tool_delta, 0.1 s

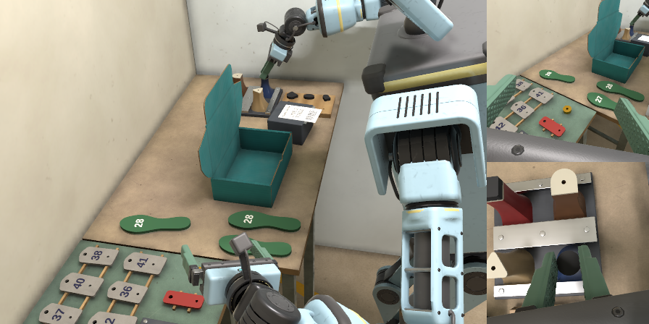R 7 841 1632, -51 86 8, 14 -1 99, 24. L -86 650 634, -35 25 90, 92 26 28, 110. Base. Camera 934, -4 59 80, 100 8 0

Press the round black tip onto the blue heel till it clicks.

R502500497500500500476 L500500500 B500500500
